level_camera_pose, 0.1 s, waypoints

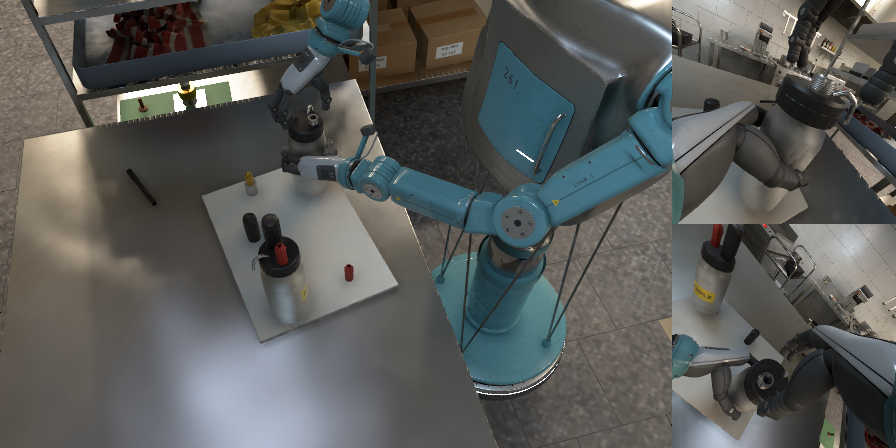R -91 823 877, 0 100 0, -89 0 -46, 78, tips 15 0 124, 24 93 125, 7 93 125. L -94 946 887, -26 43 86, 96 -1 29, 72, tips 16 -7 125, 21 -99 126, 5 -89 126. Base. Camera 1888, -3 81 59, 100 3 0
R477706469500600500411500454078t500500500i500500500m500500500 L477736472474543586596499529072t500500500i500500500m500500500 B500500500

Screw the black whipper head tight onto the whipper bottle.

R477713469500600500416500446079i500501500 L477737472474544586596500529058t499468496i499510502m500512499
